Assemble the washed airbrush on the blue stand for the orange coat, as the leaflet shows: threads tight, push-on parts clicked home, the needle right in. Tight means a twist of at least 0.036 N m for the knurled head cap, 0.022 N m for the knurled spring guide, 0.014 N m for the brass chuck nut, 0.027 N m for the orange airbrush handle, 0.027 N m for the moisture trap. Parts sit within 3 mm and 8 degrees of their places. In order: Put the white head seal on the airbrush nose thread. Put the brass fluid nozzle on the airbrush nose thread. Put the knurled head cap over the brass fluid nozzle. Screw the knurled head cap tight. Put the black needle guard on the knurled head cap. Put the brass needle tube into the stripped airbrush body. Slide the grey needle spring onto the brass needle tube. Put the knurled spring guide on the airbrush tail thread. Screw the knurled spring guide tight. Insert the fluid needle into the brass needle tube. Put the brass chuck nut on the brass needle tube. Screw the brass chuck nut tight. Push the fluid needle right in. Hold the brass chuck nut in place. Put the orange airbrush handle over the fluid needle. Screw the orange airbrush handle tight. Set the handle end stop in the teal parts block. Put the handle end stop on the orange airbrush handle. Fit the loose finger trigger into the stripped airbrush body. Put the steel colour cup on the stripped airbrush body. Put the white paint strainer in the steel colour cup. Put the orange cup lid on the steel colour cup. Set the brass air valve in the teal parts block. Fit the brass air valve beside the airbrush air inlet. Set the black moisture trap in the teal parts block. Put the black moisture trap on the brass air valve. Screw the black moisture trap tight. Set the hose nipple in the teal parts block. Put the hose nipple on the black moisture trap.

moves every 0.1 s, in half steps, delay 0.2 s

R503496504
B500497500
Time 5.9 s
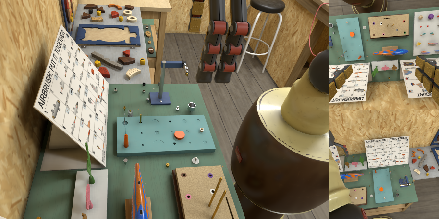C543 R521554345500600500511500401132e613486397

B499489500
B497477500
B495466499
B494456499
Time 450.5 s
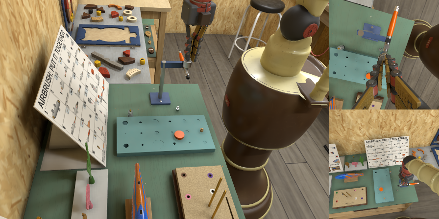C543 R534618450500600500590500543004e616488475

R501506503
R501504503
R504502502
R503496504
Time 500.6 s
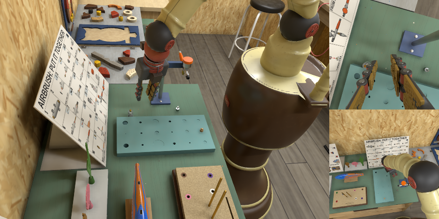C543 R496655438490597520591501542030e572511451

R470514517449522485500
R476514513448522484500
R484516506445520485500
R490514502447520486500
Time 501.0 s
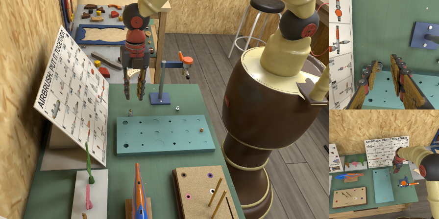C543 R487658441501599487596503527030e562515464

R496512498450518488500
R501510494456516490500
R506514487468510494500
R510520483482506496500
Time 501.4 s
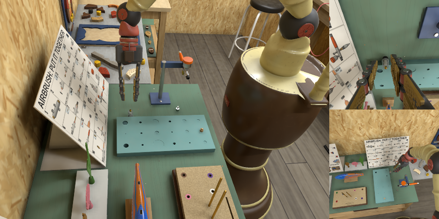C543 R484660442505588453599501513030e554522476

R509514485493502497500
R508506493
R505498498498500499500
hold
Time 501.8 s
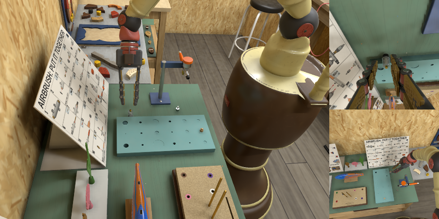C543 R484664439505582443600500509030e550527479

hold
R510506489
R513516477
R513524473
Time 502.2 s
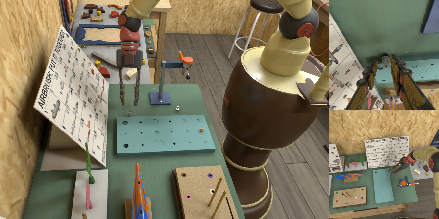C543 R484664439505582443600500509030e550527479

R507522479
R503514488
hold
R502498501
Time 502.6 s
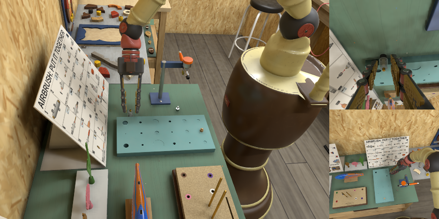C543 R486669434506582443600500509030e549530476

R504496502499500502483
hold
hold
hold
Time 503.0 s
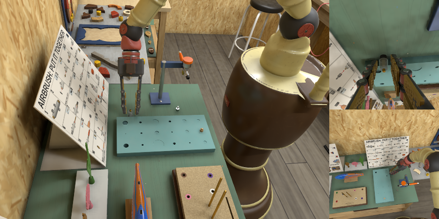C543 R486669434505582443600500509030e548530476

hold
hold
hold
hold
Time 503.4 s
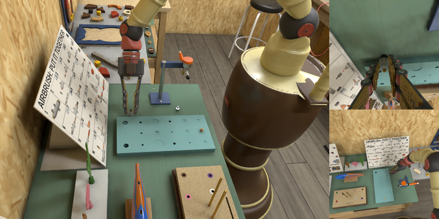C543 R486669434505582443600500509019e549530476

R503498504500500500492
hold
hold
R502498501
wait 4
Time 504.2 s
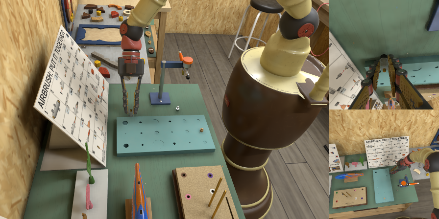C543 R486669434505582443600500509018e548530476

R502480505502500501500
R501466507508498502500
R503458508519494507500
R506464505532488511500
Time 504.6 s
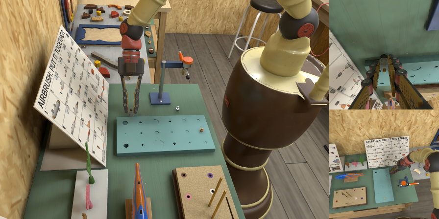C543 R486668434505582443600500509018e549530476

R515464500545484512500
R525462494551480513500
R541464484552476516500
R555468477551472515500
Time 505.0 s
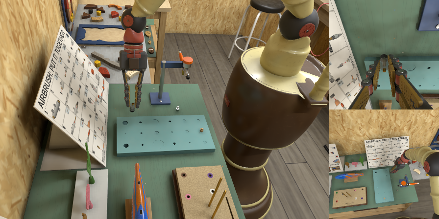C543 R488661435503594465598504518018e556520471

R571476471548472516500
R583484468545470517500
R595496463544468518500
R600502461542468519500
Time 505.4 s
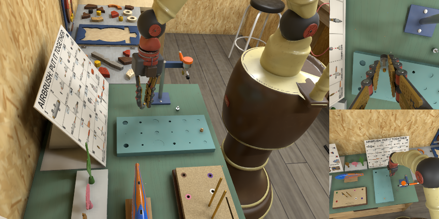C543 R500656430495600498593506537018e569511458

R602508461541466521500
R598512466540464523500
R586514472538462527500
R570516478537462529500
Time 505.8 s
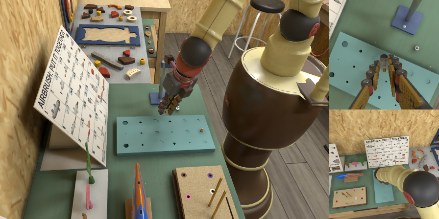C543 R519657422478595524580504559018e584507445

R547518484533466529500
R527518490527472528500
R510522498518482519500
R504526502510490511500
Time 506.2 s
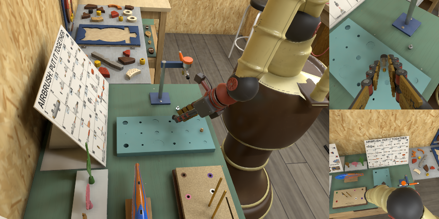C543 R532661417452579537563501578018e595513432

R501518503
hold
hold
hold
